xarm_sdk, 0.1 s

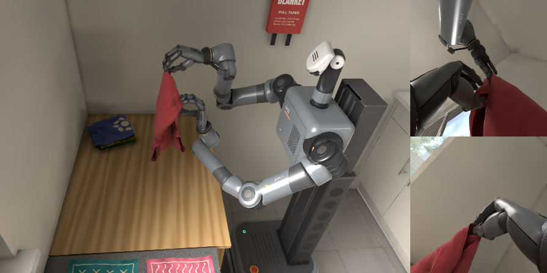R 594 -163 570, 76 5 -65, 65 4 76, 0, tips 17 41 124, 24 57 124, 6 56 125, -13 50 121. L 545 -137 437, 90 0 43, 43 0 -90, 28, tips 17 -23 123, 25 -69 125, 6 -67 125, -15 -71 121. Base. Camera 650 900 1156, -15 -75 -65, -99 14 8
right.set_servo_cartesian([593.6, -162.7, 570.0, 130.4, 0.0, 93.6])
right.set_gripper_position(0)
right.move_thumb(16.5, 41.4, 123.5)
right.move_index(24.4, 56.8, 124.3)
right.move_middle(5.6, 56.5, 125.4)
right.move_ring(-12.9, 50.4, 120.8)
left.set_servo_cartesian([544.9, -137.0, 437.1, -64.2, -0.1, -90.1])
left.set_gripper_position(248)
left.move_thumb(16.7, -23.3, 123.4)
left.move_index(25.5, -68.6, 124.9)
left.move_middle(5.6, -67.0, 124.9)
left.move_ring(-14.7, -70.7, 120.6)
base.move(0.0, 0.0, 0.0)

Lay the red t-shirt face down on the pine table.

right.set_servo_cartesian([593.4, -162.4, 570.2, 130.4, 0.1, 93.6])
right.move_thumb(21.7, 74.4, 106.2)
right.move_index(23.4, 39.4, 116.5)
right.move_middle(5.6, 45.2, 120.0)
right.move_ring(-12.7, 50.2, 120.7)
left.set_servo_cartesian([544.8, -137.0, 437.1, -64.2, -0.1, -90.1])
left.set_gripper_position(173)
left.move_thumb(16.7, -27.3, 123.4)
left.move_index(24.5, -62.6, 124.9)
left.move_middle(5.6, -61.0, 124.9)
left.move_ring(-14.7, -66.7, 120.6)
